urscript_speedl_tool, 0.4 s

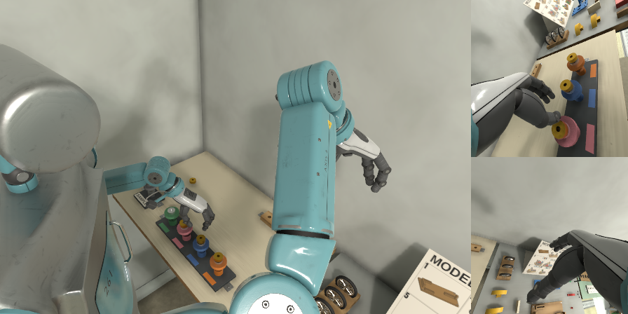R 202 376 440, 0 100 0, 98 0 22, 96, tips 15 -12 123, 21 106 124, 4 106 125. L -101 781 711, 1 100 1, -100 1 7, 30, tips 16 -29 123, 24 -75 126, 7 -74 125. Base. Camera 1670, 2 59 81, 100 -3 0

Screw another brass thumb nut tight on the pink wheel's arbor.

speedl(in_tool([0.000, 0.000, 0.000, 0.00, 0.00, 0.00]), a=5) # right
rq_move(0) # right
set_thumb([0.000, 0.000, 0.000]) # right
set_index([0.000, 0.000, 0.000]) # right
set_middle([0.000, 0.000, 0.000]) # right
speedl(in_tool([-0.008, -0.019, -0.008, 0.02, -0.01, 0.00]), a=5) # left
rq_move(103) # left
set_thumb([0.000, 0.020, -0.002]) # left
set_index([0.000, 0.000, 0.000]) # left
set_middle([0.000, 0.000, 0.000]) # left
set_base([0.000, 0.000, 0.000])
